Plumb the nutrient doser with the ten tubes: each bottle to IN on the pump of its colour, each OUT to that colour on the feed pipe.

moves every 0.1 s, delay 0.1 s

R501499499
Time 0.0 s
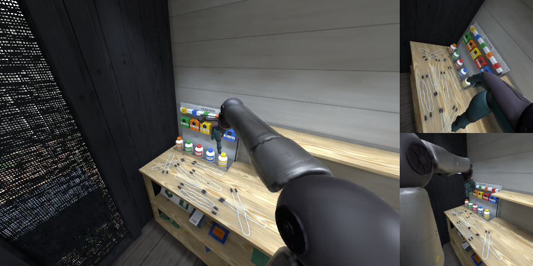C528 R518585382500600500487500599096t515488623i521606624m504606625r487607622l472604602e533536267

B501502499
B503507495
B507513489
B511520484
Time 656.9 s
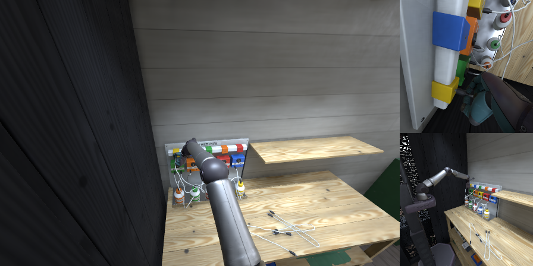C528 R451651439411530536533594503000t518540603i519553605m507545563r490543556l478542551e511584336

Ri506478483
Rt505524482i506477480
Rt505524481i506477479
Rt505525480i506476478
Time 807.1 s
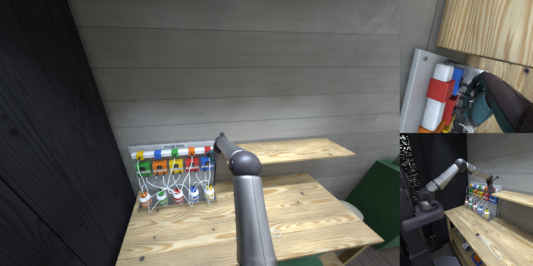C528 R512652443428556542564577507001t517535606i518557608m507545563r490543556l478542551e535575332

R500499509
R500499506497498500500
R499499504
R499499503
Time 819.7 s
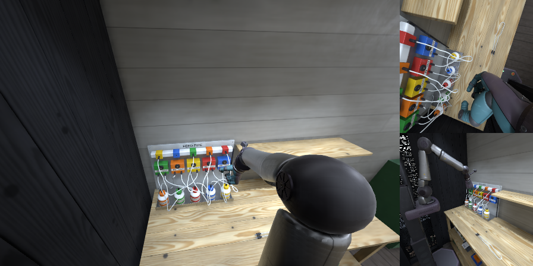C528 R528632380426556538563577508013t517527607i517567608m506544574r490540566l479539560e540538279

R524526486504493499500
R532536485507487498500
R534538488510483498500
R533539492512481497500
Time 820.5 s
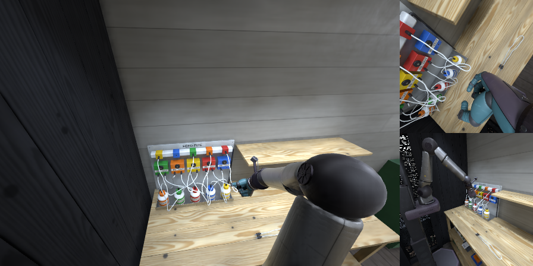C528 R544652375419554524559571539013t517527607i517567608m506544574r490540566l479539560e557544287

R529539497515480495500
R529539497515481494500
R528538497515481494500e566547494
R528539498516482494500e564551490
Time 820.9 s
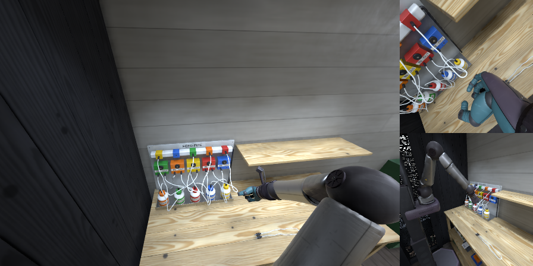C528 R554665374418555514550559563013t517527607i517567608m506544574r490540566l479539560e577555290

R528539498516482494500e560555488
R527539498517483493500e553557487
R526539497517483493500e547558485
R526539497517484492500e541559484
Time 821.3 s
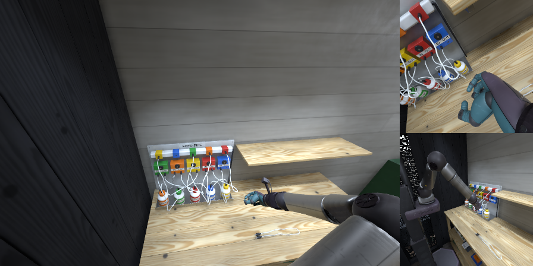C528 R563679373419559507538543582013t517527607i517567608m506544574r490540566l479539560e598573287

R526540498517484492500
R526540498517484492500
R525540498518485492500
R524540497518485491500
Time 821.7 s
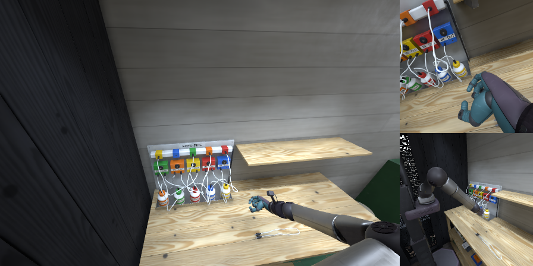C528 R572693373424564504524522594013t517527607i517567608m506544574r490540566l479539560e610593282

R524541497518486491500
R524541498518487491500
R523541498519487491500
R523541498519487491500
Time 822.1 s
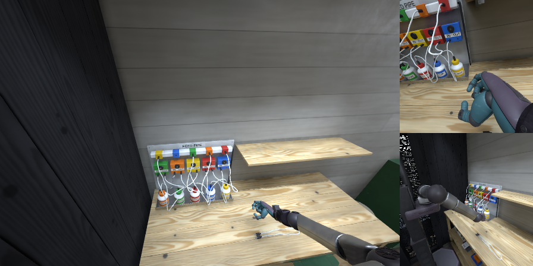C528 R581707373429571506508500600013t517527607i517567608m506544574r490540566l479539560e617613277

R522542497519488490500
R522542497520489490500
R521544497519489490500
R519548498517491492500
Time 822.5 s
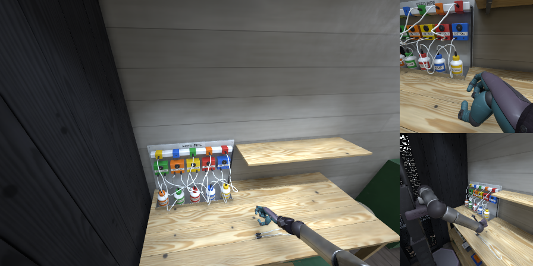C528 R589721372436576512493478597013t517527607i517567608m506544574r490540566l479539560e617633273

R516550498513493493500
R510538498
R505521498
hold
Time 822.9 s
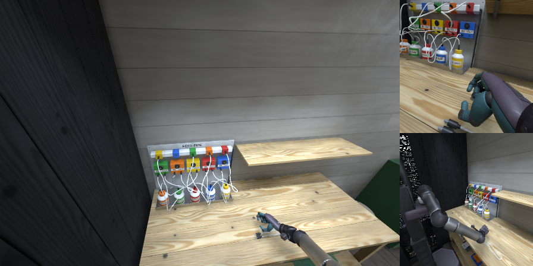C528 R595737372441578520482463591013t517527607i517567608m506544574r490540566l479539560e613651275

hold
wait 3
R499499500
R498499501
hold
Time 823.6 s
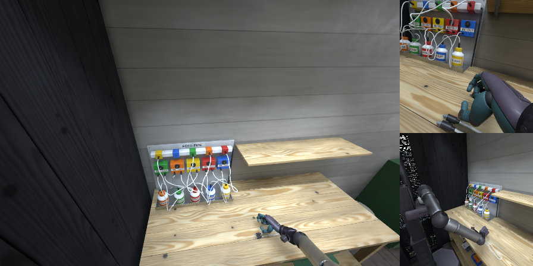C528 R596739372441579520481463591013t517527607i517567608m506544574r490540566l479539560e612653275

hold
hold
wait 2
Re501495505
Re501491508
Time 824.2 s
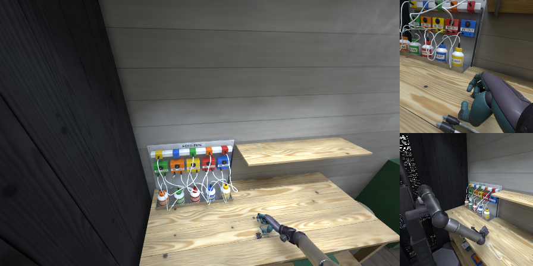C528 R596739373441579520481463591013t517527607i517567608m506544574r490540566l479539560e612653276

R498504499e500493510
R494516498501501500500e496506508
R492526498501502500500e492517505
R493526498
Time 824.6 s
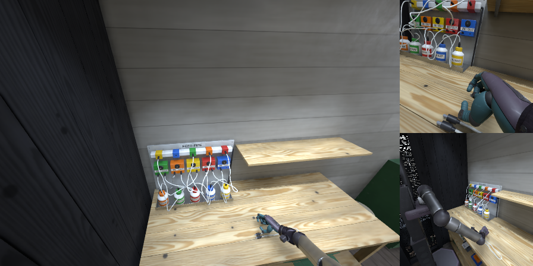C528 R595740373441579520482463591013t517527607i517567608m506544574r490540566l479539560e612651278

R497519495
R501510486
R502506476
R503504469
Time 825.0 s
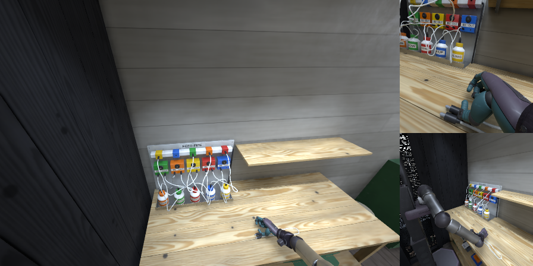C528 R594747371442578522483462591011t518529606i517567608m506544574r490540566l479539560e610656279

R502499471500500500500t499497501
R502491480t499496502
R501485491497500499500t499496501
R503486500491500498500t499499500
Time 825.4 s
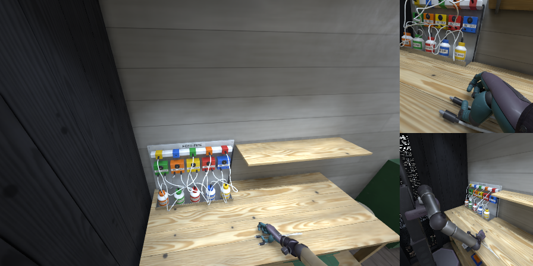C528 R595747363442578522483462591013t518528606i517567608m506544574r490540566l479539560e612654271

R504491505485500497500t500501500
R505496507481500497500
R506498508479500496500
R506498507478500496500
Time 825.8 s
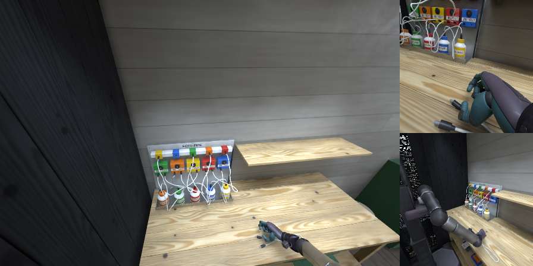C528 R597744363444582510482476595013t517527607i517567608m506544574r490540566l479539560e614645276

R506497507481500496500
R504497504487500497500
hold
hold
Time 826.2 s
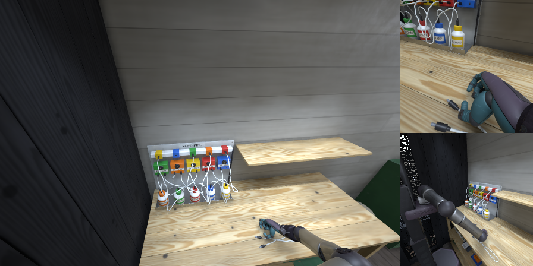C528 R599744364447585492482498598013t517527607i517567608m506544574r490540566l479539560e613636288

R499499499
hold
hold
hold
R499491497507497502500
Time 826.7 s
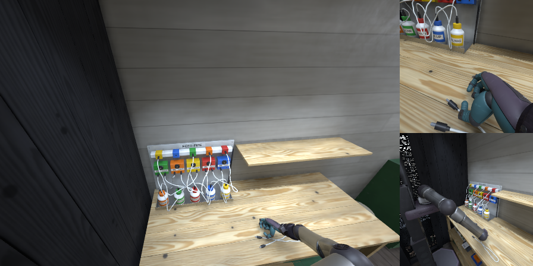C528 R599743364448585490482500598013t517527607i517567608m506544574r490540566l479539560e613635289

R498484495514495504500
R497479491520493505500
R496480489522493505500
R496490487522492505500
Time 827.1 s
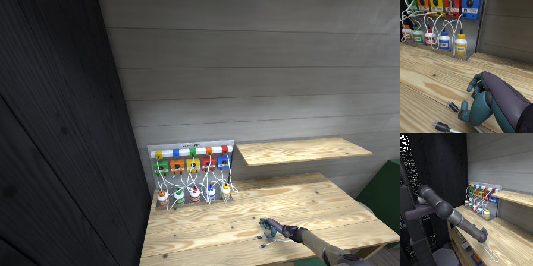C528 R599739363445583500476485596013t517527607i517567608m506544574r490540566l479539560e614637283

R496502488520493505500
R497507491514495504500
R498505495
R499501498503499501500
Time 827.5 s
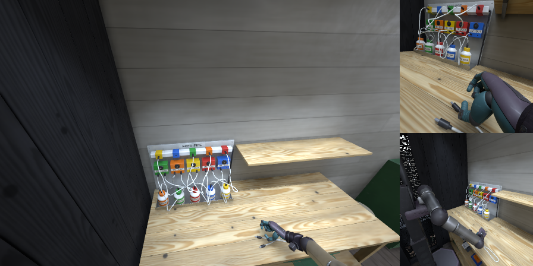C528 R598738361440579513471464589013t517527607i517567608m506544574r490540566l479539560e614646275

hold
hold
hold
R492513499500499500500
R486525498
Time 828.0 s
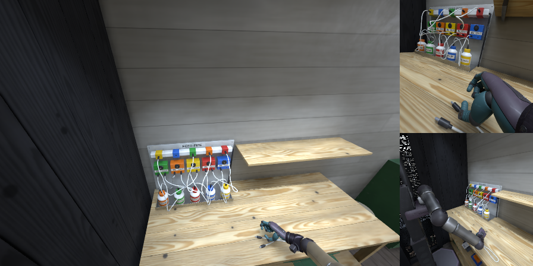C528 R598739360440579514471462588013t517527607i517567608m506544574r490540566l479539560e614647275

R486529498
R492522497
R496513489
R497504481
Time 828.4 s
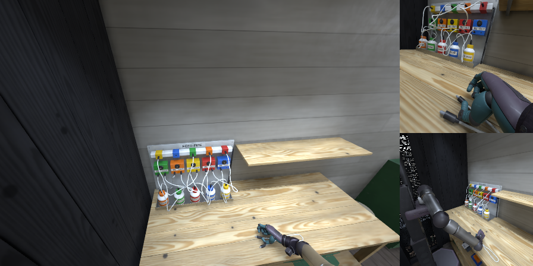C528 R594747360439578513470462588013t517527607i517567608m506544574r490540566l479539560e612654276

R497494481
R498486488499501500500
R501486497496505500500
R503490502492509499500
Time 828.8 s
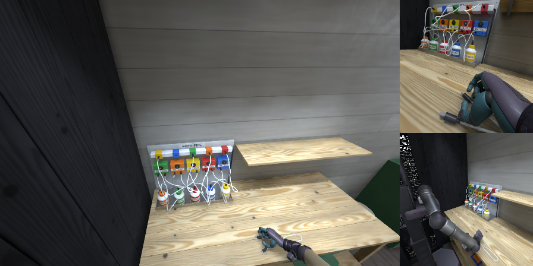C528 R593745355440579513471463588013t517528607i517567608m506544574r490540566l479539560e613652272

R505495503488513499500
R506497503487514498500
R506498504487515498500
R506498504487515498500
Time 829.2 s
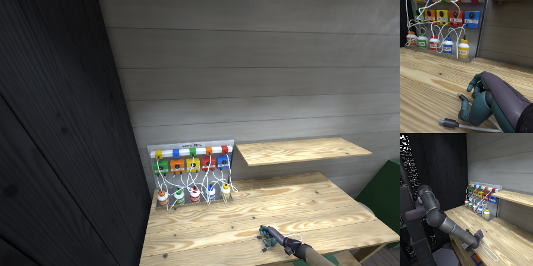C528 R595744356442581511483475595013t517528607i517567608m506544574r490540566l479539560e615645270

R506498504487516499500
R506498504487515499500
R505499504487515498500
R505499504488514498500
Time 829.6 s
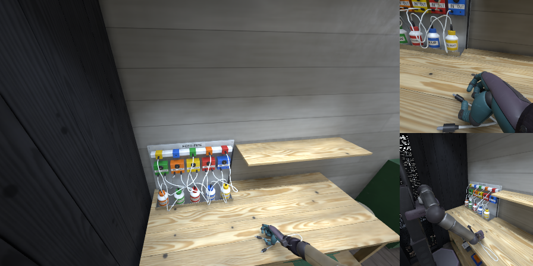C528 R598744357445583508501490600013t517528607i517567608m506544574r490540566l479539560e617638271

R504498503491510498500
R502499501495506499500
hold
hold
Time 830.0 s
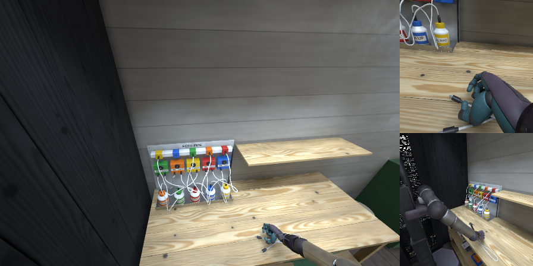C528 R599744358447585506512500599013t517528607i517567608m506544574r490540566l479539560e617632274

R499499499
hold
R493504499500503500500
R483513499500509500500
R478519498500511500500
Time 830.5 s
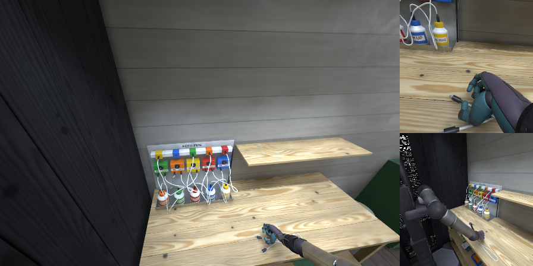C528 R598744358447585507514500599013t517528607i517567608m506544574r490540566l479539560e617632273

R482520498
R490515499
R496510500
R498505500500501500500
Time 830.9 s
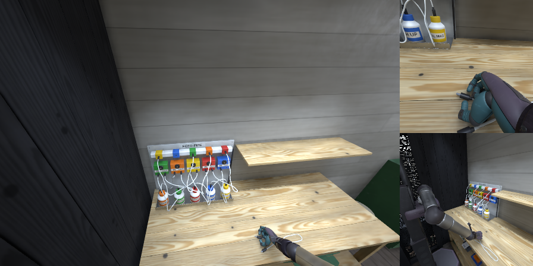C528 R593750358448585512522500598013t517528607i517567608m506544574r490540566l479539560e617640269

hold
hold
hold
Rt500504500i500495500
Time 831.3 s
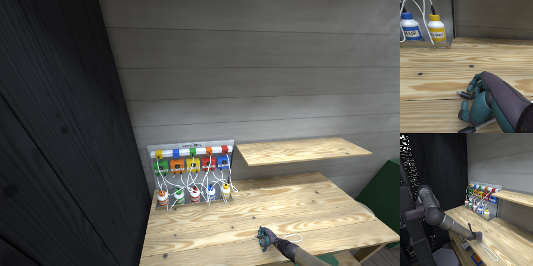C528 R593751358448585512523500597013t517528607i517567608m506544574r490540566l479539560e616641269

hold
hold
Rt500502500i501495500
Rt500502500i501495500
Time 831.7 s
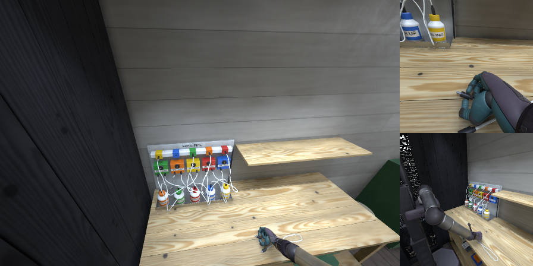C528 R593751358448585512523500597007t517531607i518563608m506544574r490540566l479539560e616641269

Rt500498500i501495500
Rt500496500i500495500
Rt500503498i500496498l500500499
Rt502514494i502489493m500500497r500500498l500500498
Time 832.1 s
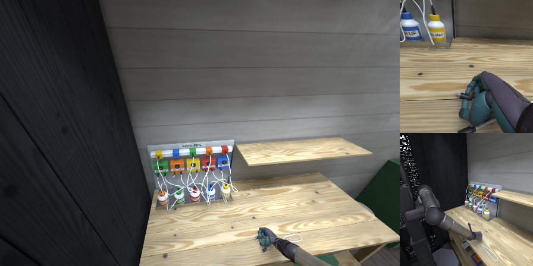C528 R593751358448585512523500597006t517530607i518557608m506544574r490540566l479539560e616641269

Rt503522489i504483488r500500497l501500497
R500496499t503522487i504481487m501500497
R500489499m501500497r500500497l501501497
R500479499m500500497r500500497
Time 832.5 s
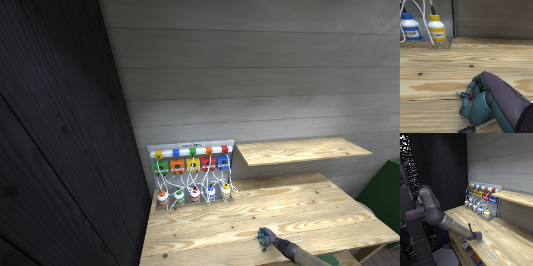C528 R593751358448585512523500597001t518534606i519557607m506544571r490540563l479539557e617641269

R499467500m500500497l500500498
R499467500t502520487m500500497r500500497l500500498
R498476500
Ri504480486m500500497r500501497l500501498
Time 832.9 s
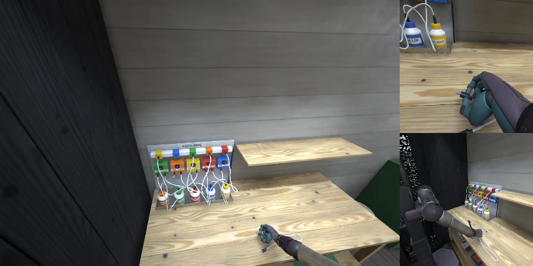C528 R593742358448585512523500597000t518535606i519557608m507544567r490540560l479539554e618633268

hold
Rm500500497l500501498
hold
R501496500m500501498r499501499l500501499
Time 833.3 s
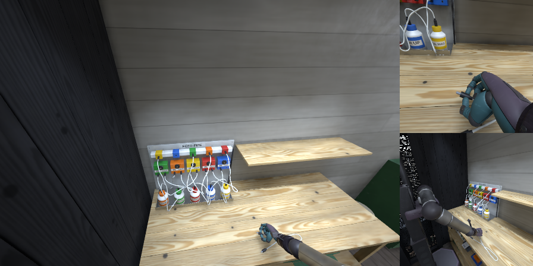C528 R593740358448585512523500597000t518535606i519557608m507544564r490541558l479541552e618631268

R506478504
R511456509499501500500
R515440513499504500500r500501499l500501499
R516434515498508501500
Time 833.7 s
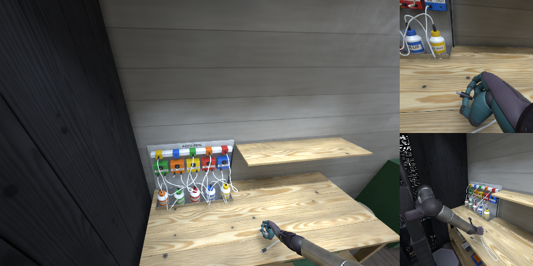C528 R596732360448585512524501597001t518535606i519557608m507545563r490541557l478541551e618625269

R517433515498510501500
R518433516498511501500
R519433516498511501500
R519433516498511501500
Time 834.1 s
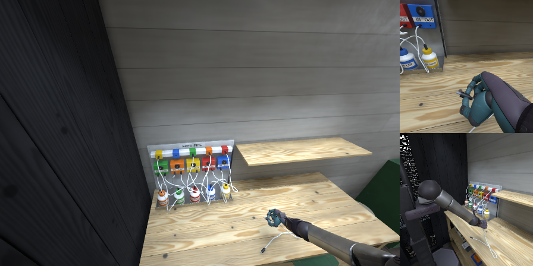C528 R602709366449585516534503594001t518535606i519557608m507545563r490542556l478542551e616604271

R519433516498511501500
R519433517498511501500
R521434518498511501500
R521434518498511501500
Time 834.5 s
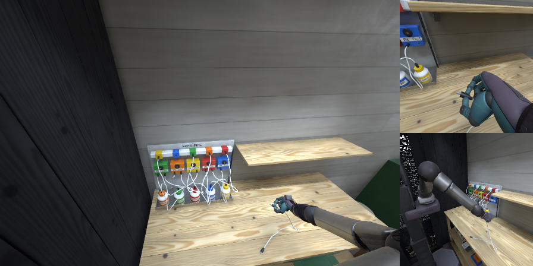C528 R610684372450584521548507588001t518535606i519557608m507545563r490542556l478542551e605579276

R522434518498511501500
R521434518498511501500
R521434518498511501500
R521434518498511501500
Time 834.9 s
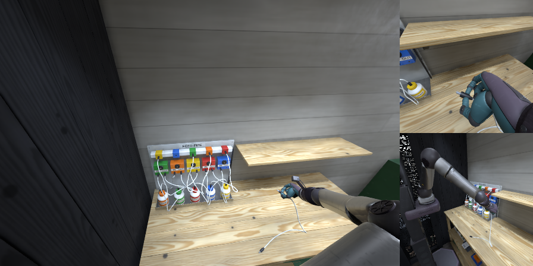C528 R617666378452584524557509582001t518535606i519557608m507545563r490542556l478542551e595567281

R520433518498511501500
R518433517499512501500
R510432516499512501500
R499433514499511502500
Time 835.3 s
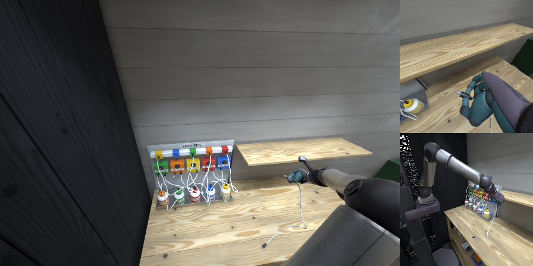C528 R624644384454584529567512573001t518535606i519557608m507545563r490542556l478542551e583557286

R480440509498511502500
R461451504498511502500
R444467497498511502500
R434480492499511501500
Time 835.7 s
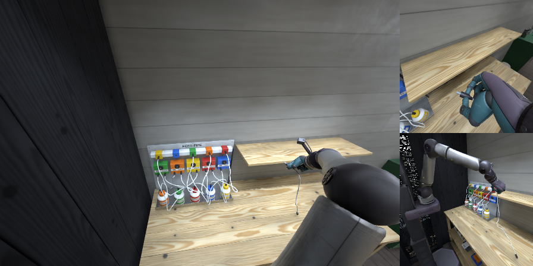C528 R617625388456584533576515563001t518535606i519557608m507545563r490542556l478542551e569549287

R430491488499511501500
R429497487499511502500
R429500486499511502500
R429501487498511502500
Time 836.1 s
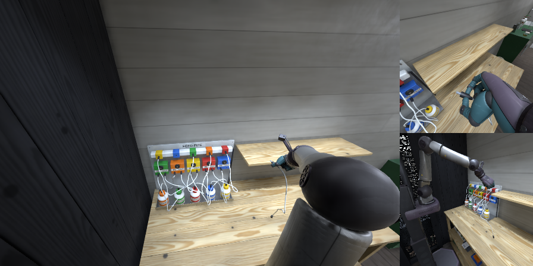C528 R594621385460583537583517553001t518535606i519557608m507545563r490542556l478542551e551540281

R429501487498511502500
R429500487499511502500
R430500486499512503500
R430500486499512503500
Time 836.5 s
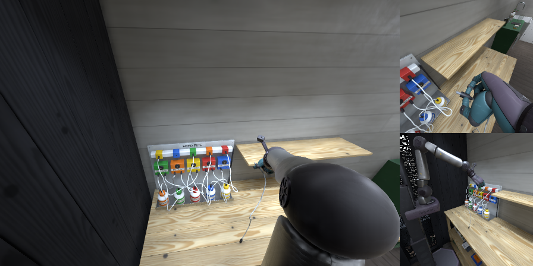C528 R570622381463583541589519541001t518535606i519557608m507545563r490542556l478542551e537537273

R430501487499512503500
R430501488500511502500
R430501488500511502500
R430501488500511502500
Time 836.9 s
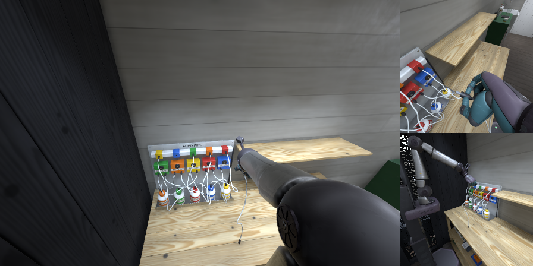C528 R547622377466583545593522529001t518535606i519557608m507545563r490542556l478542551e532536265

R430501487499512503500
R432501490499511503500
R443505500500509503500
R462509512500507502500
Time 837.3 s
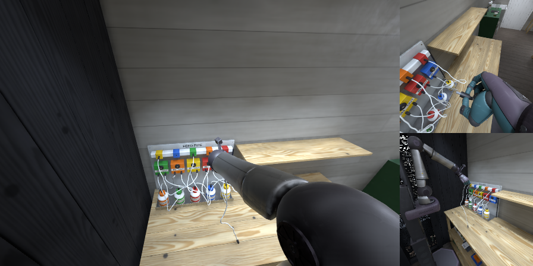C528 R524623374470582548595525517001t518535606i519557608m507545563r490542556l478542551e531535265

R497511523500504502500
R529512529
R553513530500500502500
R562516529500500502500
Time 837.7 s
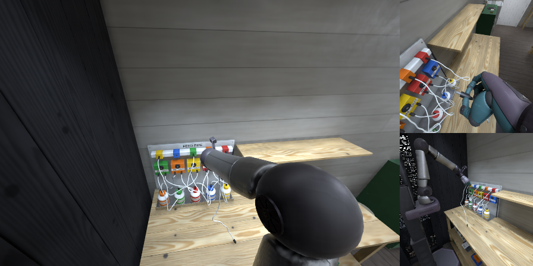C528 R523627382471582550596526512001t518535606i519557608m507545563r490542556l478542551e529536273

R563523526500500502500
R561530523
R556538519500500501500e514511538
R550541515500500501500
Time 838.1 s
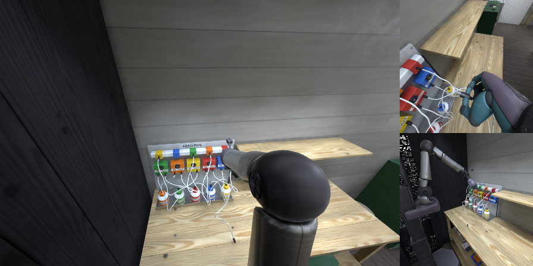C528 R543635391469581549595528512001t518535606i519557608m507545563r490542556l478542551e530539283

R534531509
R519517503
hold
hold
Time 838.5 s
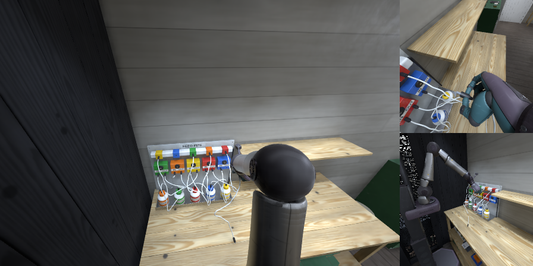C528 R553645394469581549595529512001t518535606i519557608m507545563r490542556l478542551e534542293

hold
hold
hold
hold
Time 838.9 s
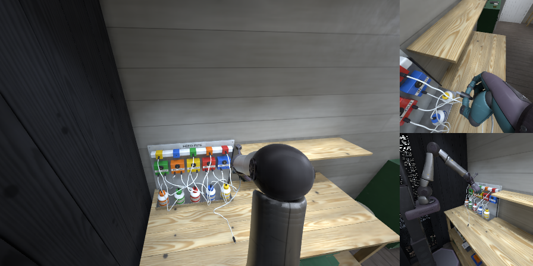C528 R553645394469581549595529512001t518535606i519557608m507545563r490542556l478542551e534542293

hold
hold
R513519501500500501500
R525539504
